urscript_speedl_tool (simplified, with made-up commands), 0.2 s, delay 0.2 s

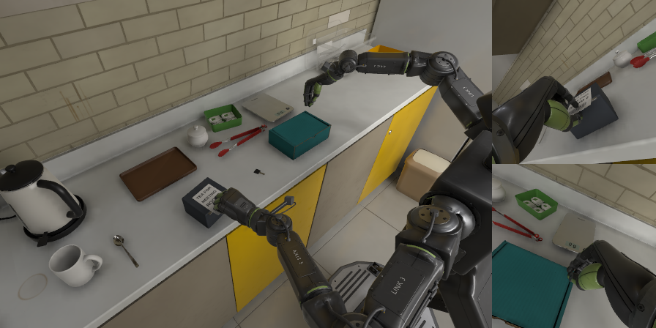R 250 619 1003, -20 95 -26, -62 8 78, 0, tips 15 43 123, 21 53 126, 4 50 125, -12 51 122, -28 53 110. L -87 664 512, -53 74 42, 58 67 -46, 4, tips 15 -32 124, 16 -58 126, 6 -44 75, -10 -40 66, -22 -39 60. Base. Camera 747, -2 69 72, 100 3 0

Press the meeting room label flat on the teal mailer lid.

right: speedl(in_tool([0.000, 0.000, 0.000, 0.00, 0.00, 0.00]), a=5)
right: rq_move(255)
right: set_thumb([0.000, 0.000, 0.000])
right: set_index([0.000, 0.000, 0.000])
right: set_middle([0.000, 0.000, 0.000])
right: set_ring([0.000, 0.000, 0.000])
right: set_little([0.000, 0.000, 0.000])
left: speedl(in_tool([-0.001, 0.002, -0.014, 0.00, 0.00, 0.00]), a=5)
left: rq_move(254)
left: set_thumb([0.000, -0.014, 0.002])
left: set_index([0.000, 0.000, -0.001])
left: set_middle([0.000, 0.000, 0.000])
left: set_ring([0.000, 0.000, 0.000])
left: set_little([0.000, 0.000, 0.000])
set_base([0.000, 0.000, 0.00])
